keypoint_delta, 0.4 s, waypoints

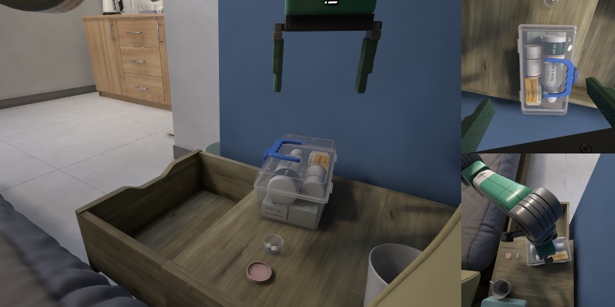R 132 76 426, 2 100 2, -99 2 14, 110. Camera 697, 0 41 91, 100 0 0

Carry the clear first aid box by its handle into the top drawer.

R450518534532478536543514428
